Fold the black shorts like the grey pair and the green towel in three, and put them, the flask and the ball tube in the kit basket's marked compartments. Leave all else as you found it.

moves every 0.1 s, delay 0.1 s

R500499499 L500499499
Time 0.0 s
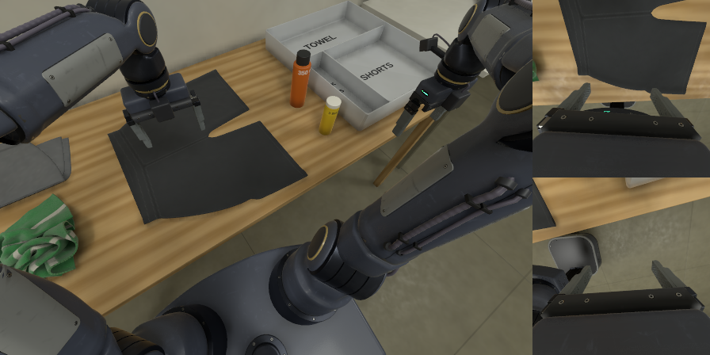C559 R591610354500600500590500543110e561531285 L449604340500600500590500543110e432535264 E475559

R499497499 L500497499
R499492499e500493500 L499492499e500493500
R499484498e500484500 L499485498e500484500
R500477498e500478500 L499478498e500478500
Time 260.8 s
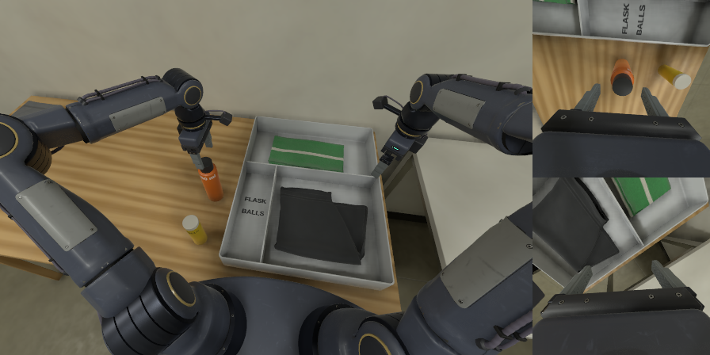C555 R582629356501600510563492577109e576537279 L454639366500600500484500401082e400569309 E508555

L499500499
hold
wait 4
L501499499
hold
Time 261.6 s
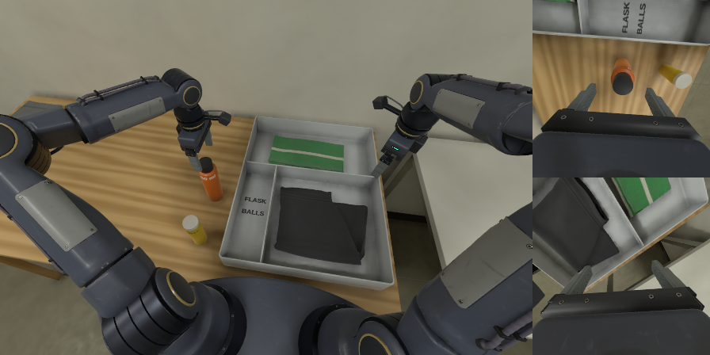C555 R582629356501600510563492577109e576537279 L453639366500600500484500401090e400569309 E508555

hold
hold
L500506499
L500512499
L500518499
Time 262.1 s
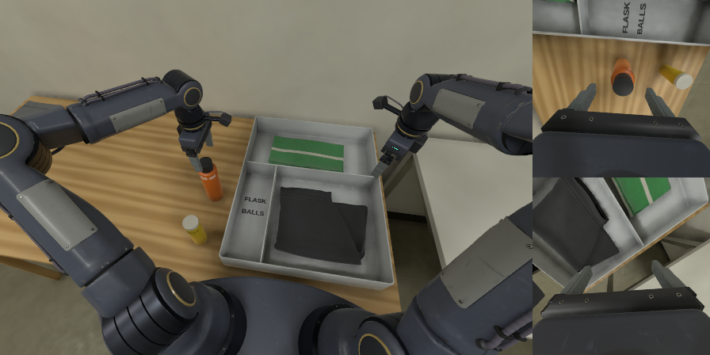C555 R582629356501600510563492577109e576537279 L453641366500600500484500401090e400569309 E508555

L500520499
L500523498e497513507
L500525498e497515508
L500527499e498515508
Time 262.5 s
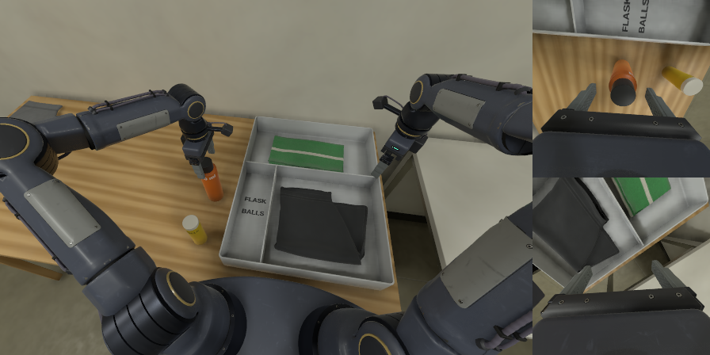C555 R582629356501600510563492577109e576537279 L453651366500600500484500401090e399574312 E508555

L500527499e499514508
L500525499e499513508
L500520499e499512507
L499518499
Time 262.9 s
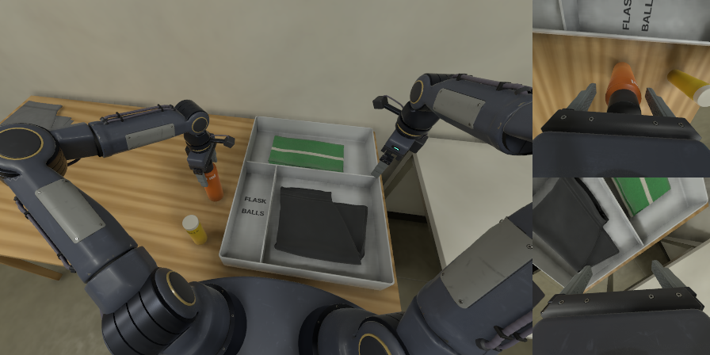C555 R582629356501599510563492577109e576537279 L453661366500600500484500401090e398579314 E508555

L500514499
L500509499
hold
hold
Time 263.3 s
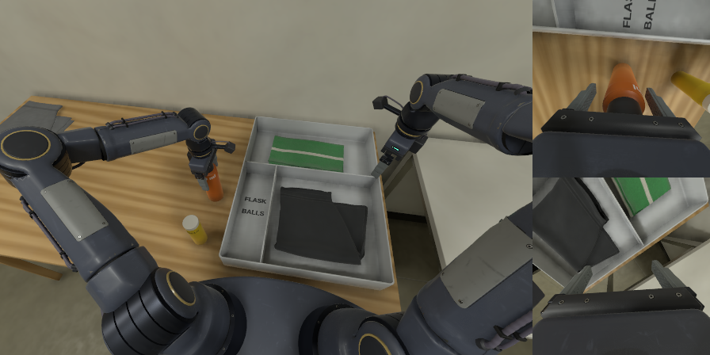C555 R582629356501600510563492577109e576537279 L453665366500600500484500401090e398582316 E508555

L501502499500500500474
hold
hold
hold
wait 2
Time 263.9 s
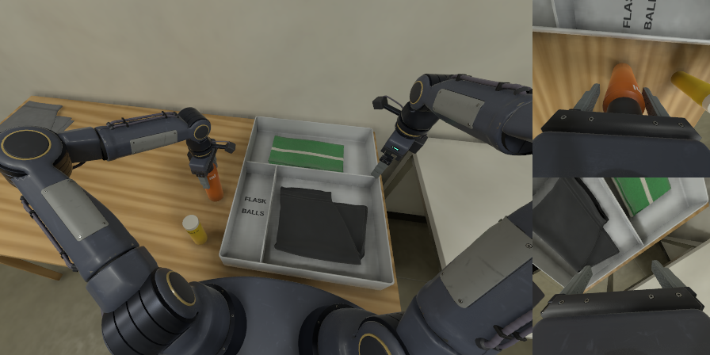C555 R582629356501600510563492577109e576537279 L453665366500600500484500401065e398582316 E508555

L500502499500500500460
L500502499500500500460
L500502499500500500460
L500502499500500500490
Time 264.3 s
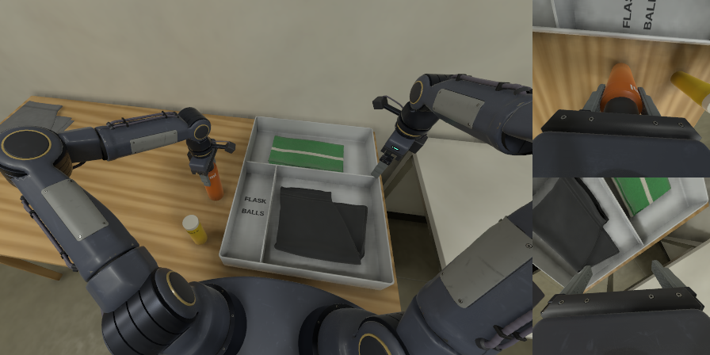C555 R582629356501600510563492577109e576537279 L453665366500600500484500401057e398581316 E508555

L500502499500500500490
L500502499500500500490
hold
hold
hold
hold
hold
hold
L500501499
hold
L500500499
hold
L500499499
hold
L500498499
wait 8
L500497499
hold
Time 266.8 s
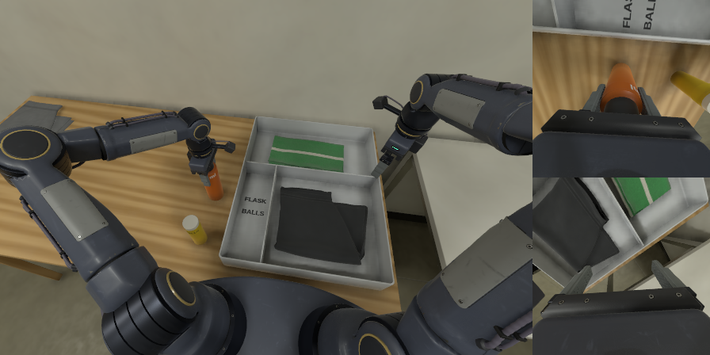C555 R582629356501600510563492577109e576537279 L453665366500600500484500401057e398581316 E508555

L501496500
hold
L500496499
hold
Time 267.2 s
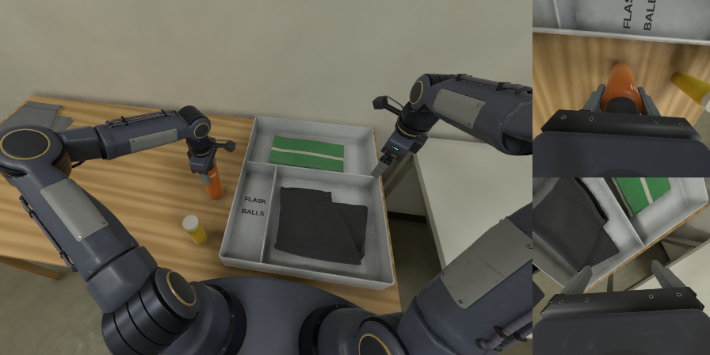C555 R582629355501600510563492577109e576537278 L453664366500600500484500401057e398581316 E508555

L500496499
L500496499
L500496499
L500497499
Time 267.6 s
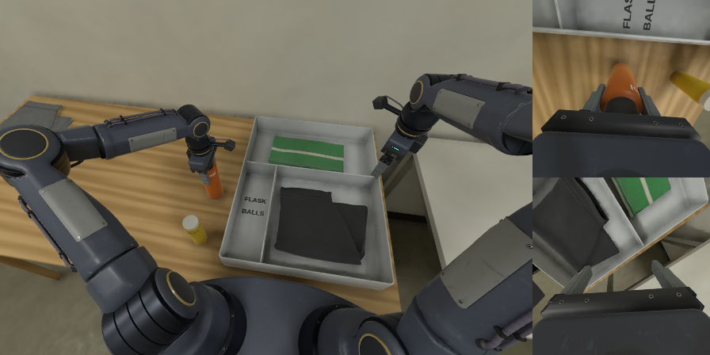C555 R582629356501600510563492577109e576537279 L453663366500600500484500401057e398580315 E508555

L500497499501501500500
L501496499
hold
hold
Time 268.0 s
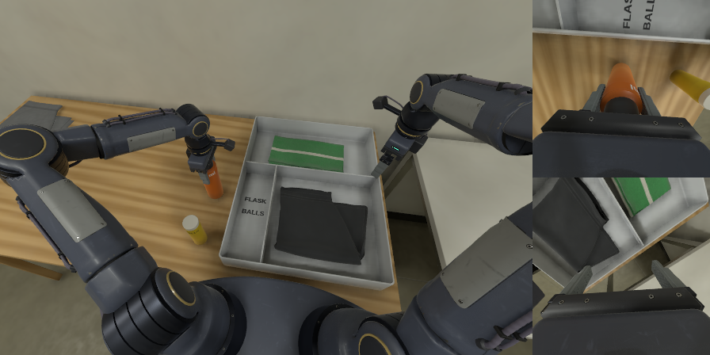C555 R582629356501600510563492577109e576537279 L453662366500600501483501401057e398579315 E508555

L500499499
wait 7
L500496499
L500493499
L501490499
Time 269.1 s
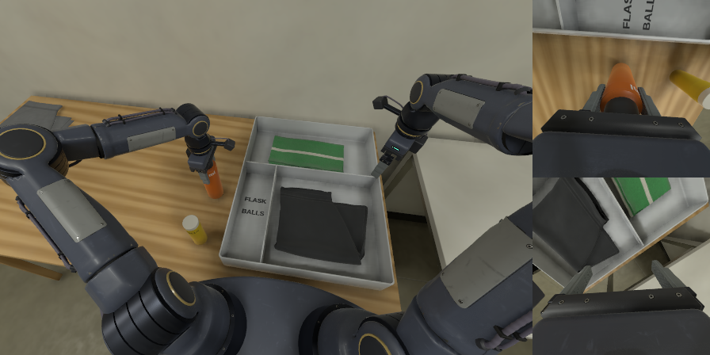C555 R582629356501600510563492577109e576537279 L453661366500600501483501401057e398579314 E508555

L501490499
L501489499
L501488499
L501487499
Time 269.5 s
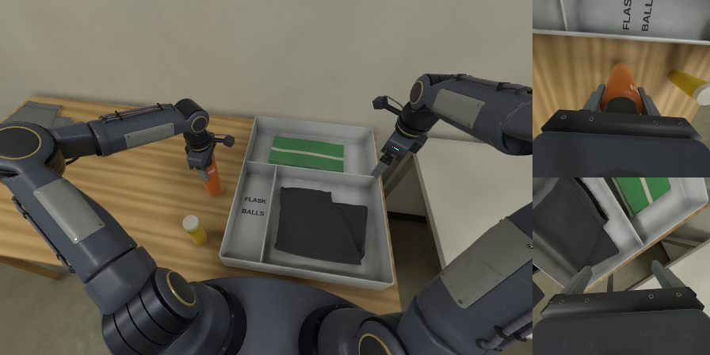C555 R582629356501600510563492577109e576537279 L453658366500600501483501401057e399577314 E508555

L501487499e501499500
L501485499499499500500
L501485499
L501484499
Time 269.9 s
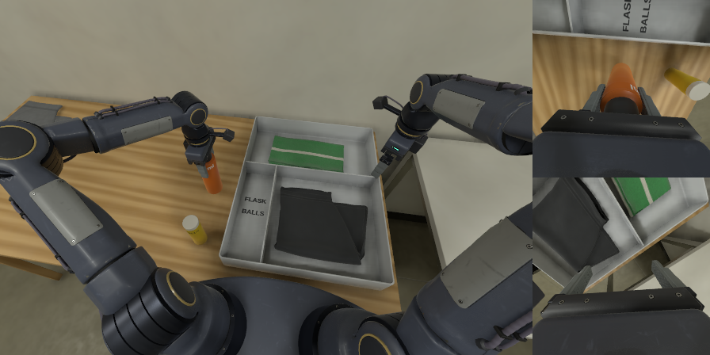C555 R582629356501600510563492577109e576537279 L454652366500600500484500401057e399575313 E508555

L501484499
L501484499
L501484499
L501485499
